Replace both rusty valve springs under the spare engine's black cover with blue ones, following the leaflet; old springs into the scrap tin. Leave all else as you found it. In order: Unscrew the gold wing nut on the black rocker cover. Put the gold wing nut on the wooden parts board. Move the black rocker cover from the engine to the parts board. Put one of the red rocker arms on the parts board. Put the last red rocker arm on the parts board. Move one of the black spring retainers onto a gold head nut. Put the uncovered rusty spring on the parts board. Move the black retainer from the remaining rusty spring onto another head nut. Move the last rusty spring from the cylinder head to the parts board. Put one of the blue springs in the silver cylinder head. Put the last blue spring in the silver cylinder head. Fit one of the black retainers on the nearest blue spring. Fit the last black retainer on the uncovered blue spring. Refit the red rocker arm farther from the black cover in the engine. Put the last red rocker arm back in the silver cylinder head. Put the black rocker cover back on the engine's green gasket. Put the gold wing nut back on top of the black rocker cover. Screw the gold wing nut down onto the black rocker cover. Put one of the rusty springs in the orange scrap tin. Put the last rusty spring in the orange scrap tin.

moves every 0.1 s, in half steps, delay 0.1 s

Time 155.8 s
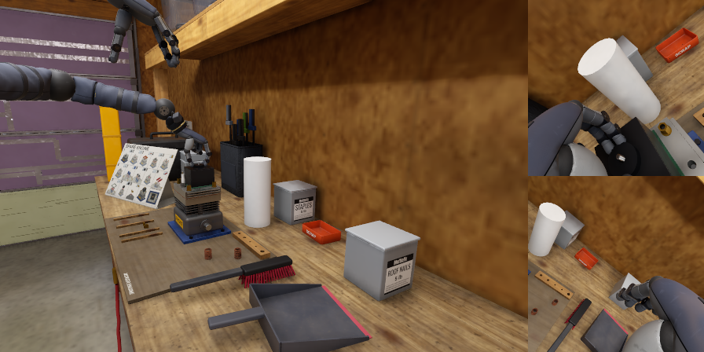C513 R433477421500600500585500553096t515488623i521606624m504606625r487607622l472604602e455439339 L437553526502600498413501451031t515476624i523430625m506432625r490457556l478458551e342487487

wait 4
Lt501485497i499509498m500507498
Lt500495499i500503499m500502499
L500498500t500501500i500499500m500499500
L500494500t500502500i500498500m500498500
L500484500t500503500i500497500m500497500
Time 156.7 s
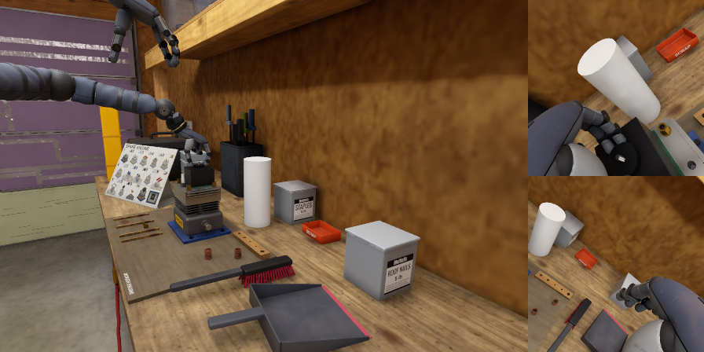C513 R433477421500600500585500553096t515488623i521606624m504606625r487607622l472604602e455439339 L437553525502600498413501451033t515477624i524429625m506431625r490457556l478458551e342487487

L496472499500498500500t500504500i500496500m500496500
L486464498500494500500i500496500m500495500r500502504l501502503
L469464498500492500500m500496500r500501503l500501503
L444474499499488502500r500502506l500502505
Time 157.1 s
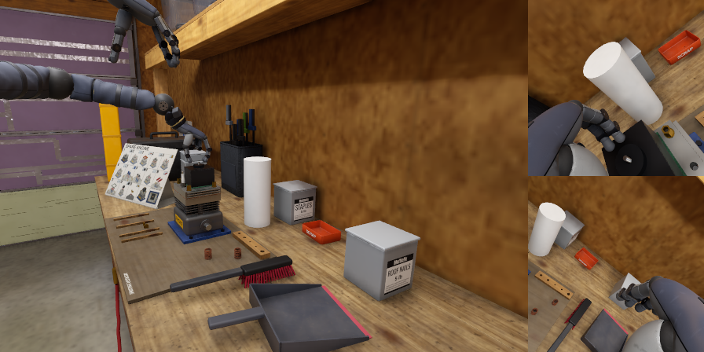C513 R433477421500600500585500553096t515488623i521606624m504606625r487607622l472604602e455439339 L436548525502600498414501450041t514481624i524425626m506426625r490458557l478459552e340485487

L419490499501486502500r500500504l500501503
L405510499501486502500r500500504e413498491
L401528498500488500500r500500502l501500502e414508489
L407544499500488500500r500500502e421516485
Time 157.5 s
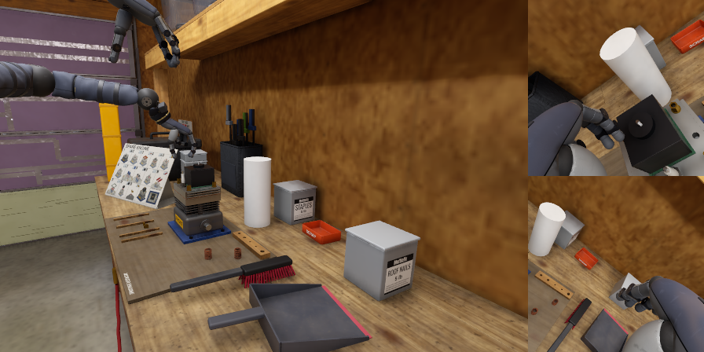C513 R433477421500600500585500553096t515488623i521606624m504606625r487607622l472604602e455439339 L420545525501600499419500442044t514482624i524423626m506424625r490459563l478461556e325484486

L411554498499488502500r500500502
L419566499499490502500l500500502
L428574499499490502500r500501501
L436582499499492502500r500501501
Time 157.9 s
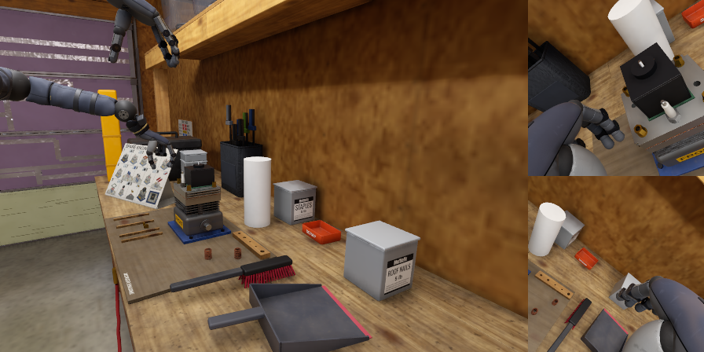C513 R433477421500600500585500553096t515488623i521606624m504606625r487607622l472604602e455439339 L401557525501600499424500435044t514482624i524423626m506424625r490459565l479461558e309487483

L444586499500492500500
L452592499500492500500
L461596500500492500500
L469600498502494501500
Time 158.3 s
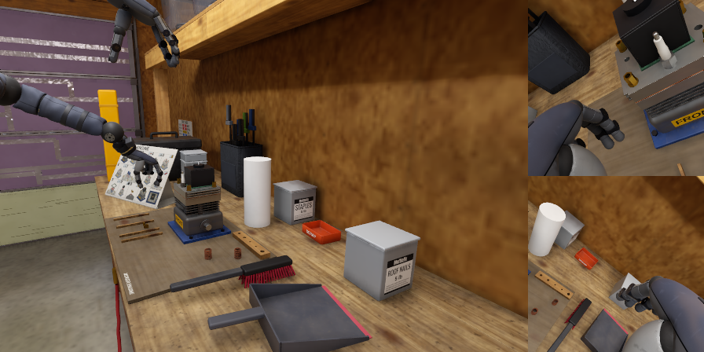C513 R433477421500600500585500553096t515488623i521606624m504606625r487607622l472604602e455439339 L387578525500600499429500430044t514482624i524423626m506424625r490460566l478461560e305491481

L478598498502494501500
L485592500
L492582500500496500500e544530512
L496562499e533526507
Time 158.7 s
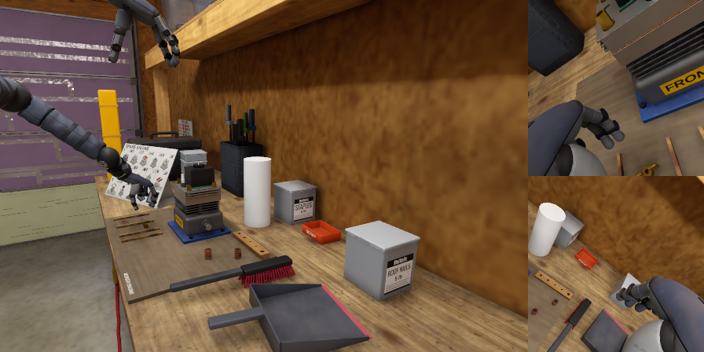C513 R433477421500600500585500553096t515488623i521606624m504606625r487607622l472604602e455439339 L383596525500600500431500427044t514482624i524423626m506424625r490460566l478461560e311496483

L500540500
L498522499
hold
hold
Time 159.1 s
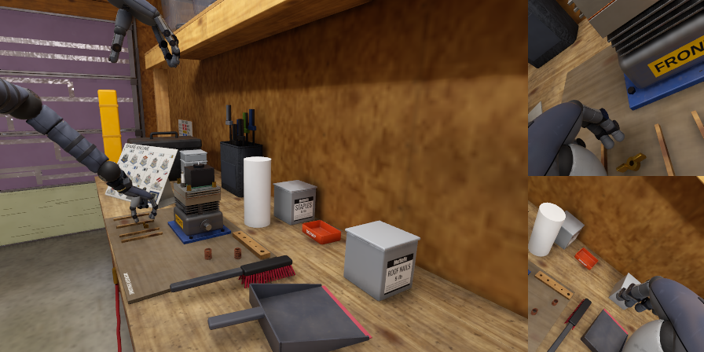C513 R433477421500600500585500553096t515488623i521606624m504606625r487607622l472604602e455439339 L383607525500600500432500427044t514482624i524423626m506424625r490460566l478461560e316501484

hold
hold
hold
L500506500t501495500i500505500m500505500
L501512502
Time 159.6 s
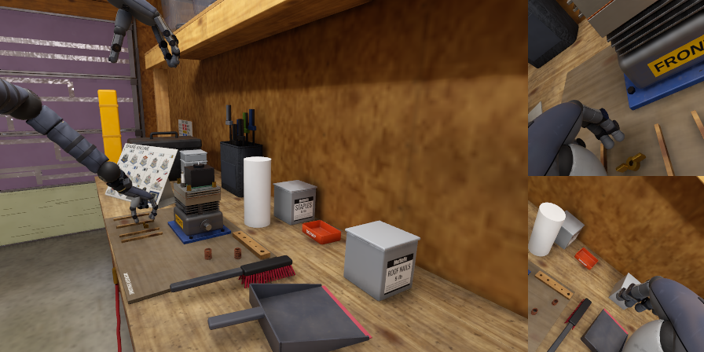C513 R433477421500600500585500553096t515488623i521606624m504606625r487607622l472604602e455439339 L383607525500600500432500427043t514482624i524424626m506424625r490460566l478461560e316501484

L501516502i500505500m500505500
L499516502t500496500i500504500m500503500
L500516500t500498500i500502500m500501500
L500516500t500491498i499505499m500504499r500500498l501500498
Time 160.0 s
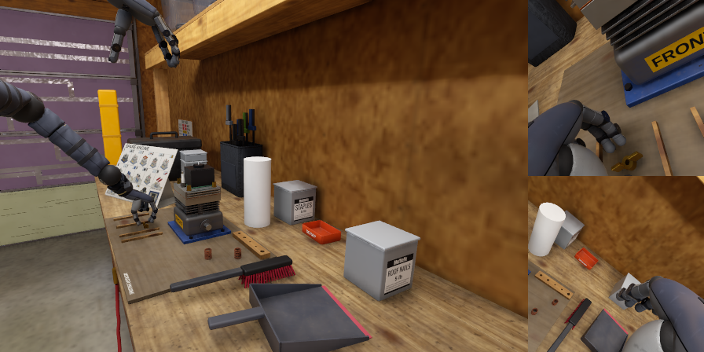C513 R433477421500600500585500553096t515488623i521606624m504606625r487607622l472604602e455439339 L383611526500600500432500427031t515476624i524430626m506430625r490460566l478461560e318503484

L500516500t500498500i500502500m500501500r500500499l501500500
L501514498t500492499i500505499m500504499r500500498l500500499
L500508500t500503501i501498500m500499501r500500501l500500501
Lt500504501
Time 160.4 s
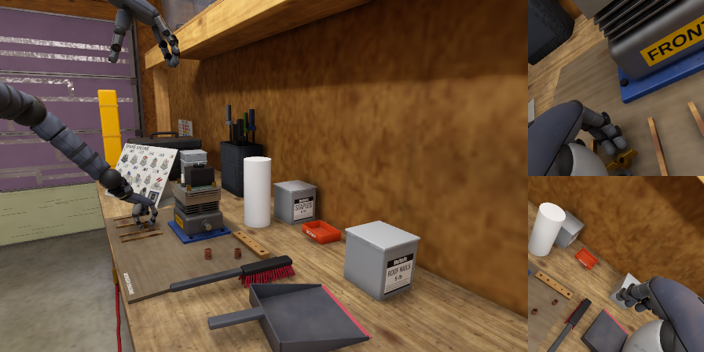C513 R433477421500600500585500553096t515488623i521606624m504606625r487607622l472604602e455439339 L383613526500600500432500427022t515470624i524434625m506433625r490460565l479461559e319506484

L500500500
hold
Lt500502500
Lt500502500
Lt500502500
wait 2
Lm501499500
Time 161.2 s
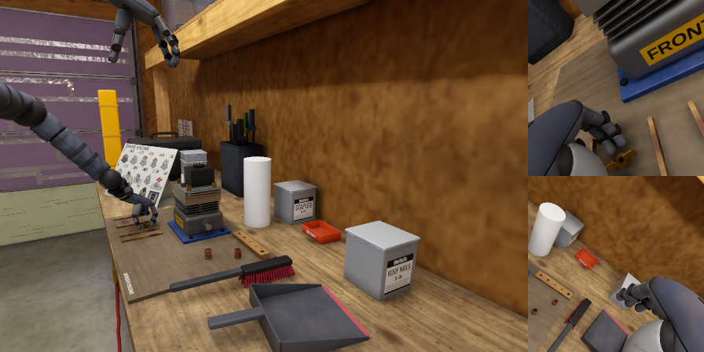C513 R433477421500600500585500553096t515488623i521606624m504606625r487607622l472604602e455439339 L383613526500600500432500427030t515476624i524431625m507431625r490460566l479461559e319506484

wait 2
Lm500499500
Lt500496500i500504500m500505500
hold
Lt500495500i500504500m500505500
Lt500495500i500504500m500505500
Lt500495500i500504500m500505500
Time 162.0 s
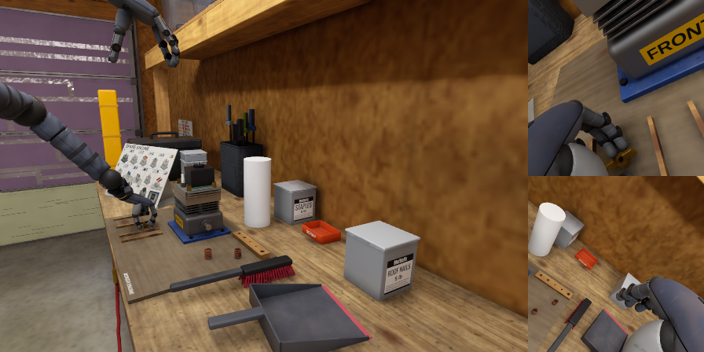C513 R433477421500600500585500553096t515488623i521606624m504606625r487607622l472604602e455439339 L383613526500600500432500427023t515473624i524435625m507436625r490460566l479461559e319506484

Lt500495500i500504500m500505500
Lt500495500i500504500m500505500
Lt500494500i500504500m500505500
Lt500493499i500505500m500506499
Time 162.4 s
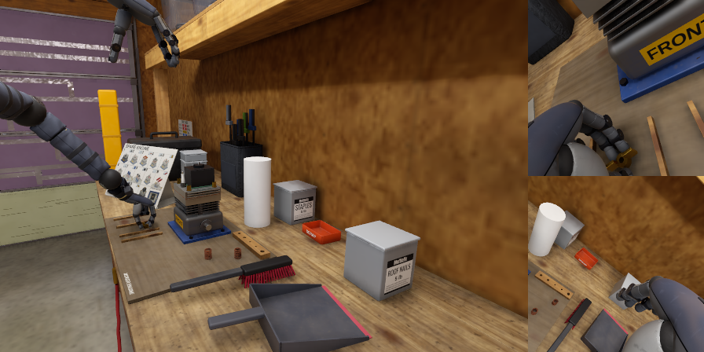C513 R433477421500600500585500553096t515488623i521606624m504606625r487607622l472604602e455439339 L383613526500600500432500427013t515469625i524440625m507442626r490460566l479461559e319506484

Lt500492499i499505500m500503500
Lt500495498i499501499m499502499
Lt500490497i499502499m499503498r500500499l500500499
Lt501486496i499504498m499505497r500500497l500500497
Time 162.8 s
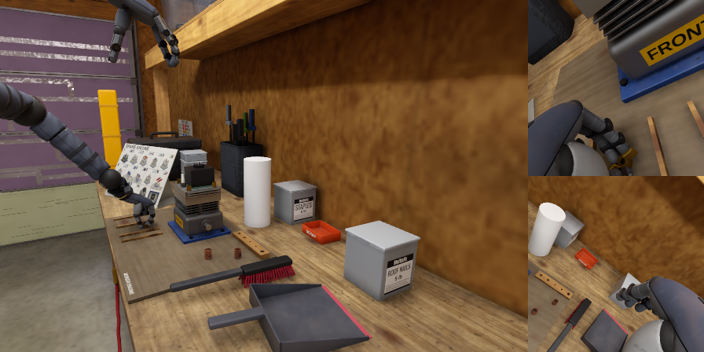C513 R433477421500600500585500553096t515488623i521606624m504606625r487607622l472604602e455439339 L383613526500600500432500427009t515468625i524443626m507445626r490460566l479461559e319505484

Lt501485496i499506498m500506497l501500497
L500498500t501486496r500500497
L500484500t501487496r500500497l501499498
L502468501l500500498
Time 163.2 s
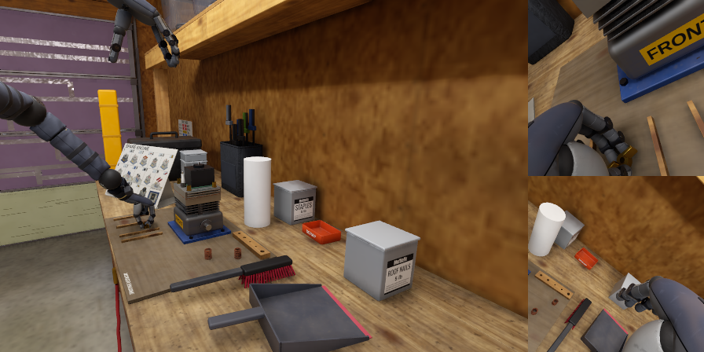C513 R433477421500600500585500553096t515488623i521606624m504606625r487607622l472604602e455439339 L383613526500600500432500427007t515466625i524442625m507445625r490460563l479461557e319505484

L502448501r500500497l500500498
L502428499l500500498
L509408498500498500500r500499497l500499498
L515396500
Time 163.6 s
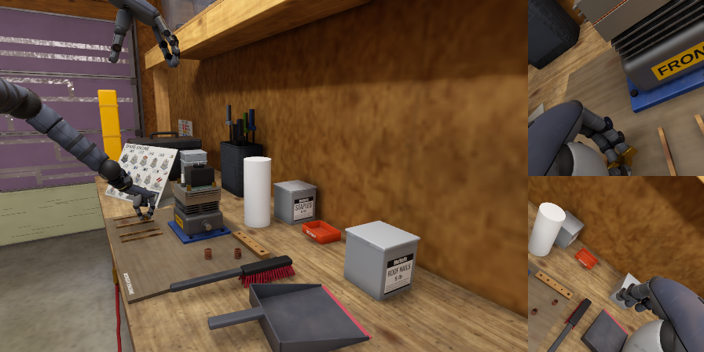C513 R433477421500600500585500553096t515488623i521606624m504606625r487607622l472604602e455439339 L383603526500600500432500427007t515466625i524442625m507445625r490460559l479460554e314499484

L523392498t501488496i498507498l500499498
L532394498m499505498r499499499
L544398500499498502500
L552400500e509480505
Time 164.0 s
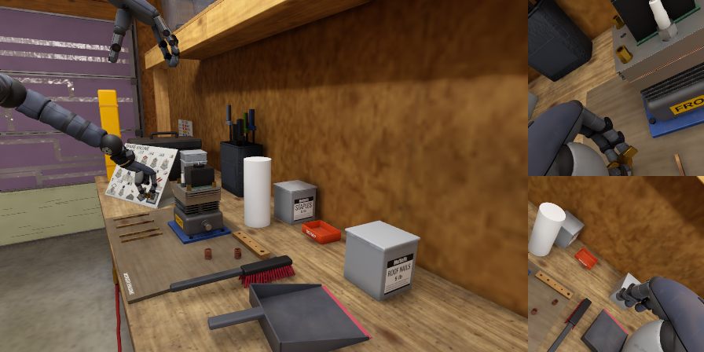C513 R433477421500600500585500553096t515488623i521606624m504606625r487607622l472604602e455439339 L388580526500600500433500426007t515465625i524442626m507445625r490459557l478459552e306491482

Re500496500 L561404498500498500500i499508497r500499499l500499499e525478509
L568410500500498500500e539478511
L577418498500498500500e552482516
L585426501500496500500e564474516
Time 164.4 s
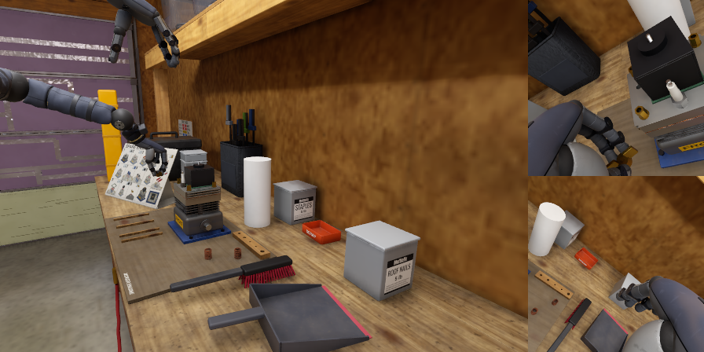C513 R433477421500600500585500553096t515488623i521606624m504606625r487607622l472604602e455439339 L400559526500600500434500425006t515465624i524442626m506446625r490458556l478458551e311487483

L591436500e579472515
L596442499500496500500e584478513
L598456498500496500500e591482509
L594472499500496500500e595482503
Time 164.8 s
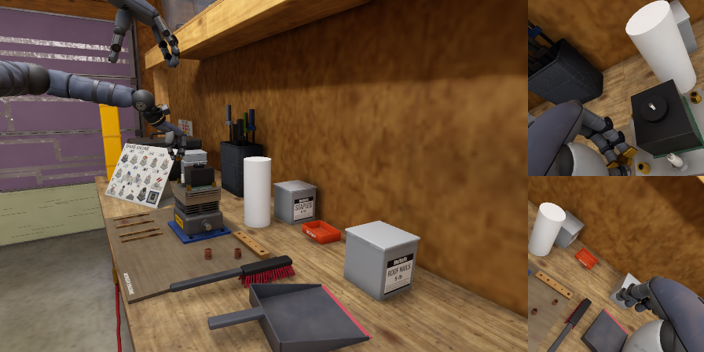C513 R433477421500600500585500553096t515488623i521606624m504606625r487607622l472604602e455439339 L419545525500600500436500423006t515465624i524442626m506446625r490458556l478458551e327482486

L575494500
L552510500502496501500
L525524499
L506526500
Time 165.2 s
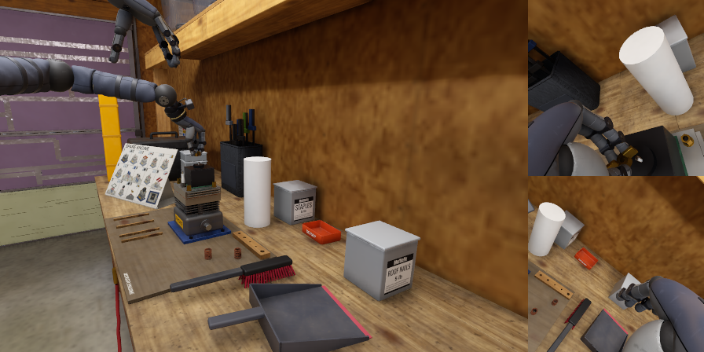C513 R434477421500600500585500553096t515488623i521606624m504606625r487607622l472604602e455439339 L436543525499600500438499421006t515465624i524442626m506446625r490458556l478458551e343480486

L498518501501500498500
hold
hold
hold
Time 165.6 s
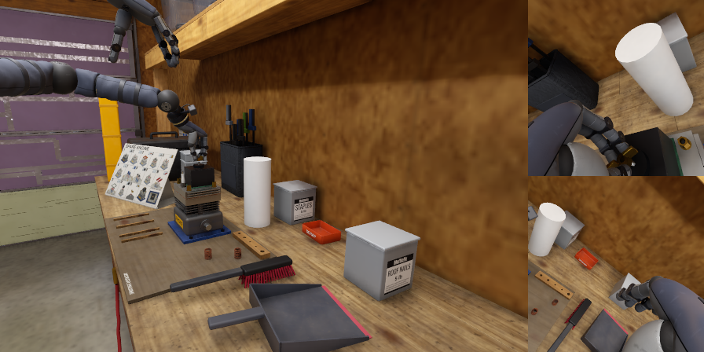C513 R433477421500600500585500553096t515488623i521606624m504606625r487607622l472604602e455439339 L437547525500600500439500421006t515465624i524442626m506446625r490458556l478458551e345482486

L502502501
L502506501
L500508500500502500500
L500506500
